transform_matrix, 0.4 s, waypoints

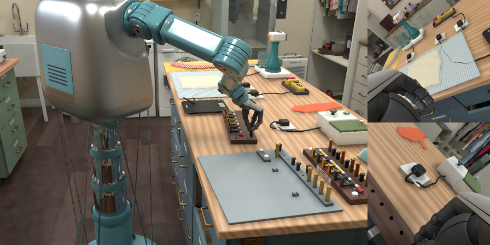R 394 -426 58, 1 0 -100, 84 -55 1, 0, tips 15 41 124, 25 49 125, 6 47 123. L 480 321 223, 0 0 -100, -97 26 0, 60, tips 15 -9 125, 21 -84 126, 4 -85 125. Base. Camera -800 -1141 632, 69 62 -37, 67 -74 0
right matrix: 0.546 0.838 0.011 0.394 0.838 -0.546 0.003 -0.426 0.009 0.008 -1.000 0.058; gripper: 0.000; thumb: 0.015 0.041 0.124; index: 0.025 0.049 0.125; middle: 0.006 0.047 0.123
left matrix: -0.261 -0.965 0.002 0.480 -0.965 0.261 -0.001 0.321 0.001 -0.002 -1.000 0.223; gripper: 0.060; thumb: 0.015 -0.009 0.125; index: 0.021 -0.084 0.126; middle: 0.004 -0.085 0.125
base: 0.000 0.000 0.000

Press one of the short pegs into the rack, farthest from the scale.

right matrix: 0.542 0.840 0.002 0.393 0.840 -0.542 -0.001 -0.431 0.000 0.002 -1.000 0.075; thumb: 0.015 0.039 0.124; index: 0.024 0.053 0.126; middle: 0.007 0.054 0.125
left matrix: -0.261 -0.965 0.001 0.481 -0.965 0.261 0.000 0.320 0.000 -0.001 -1.000 0.223
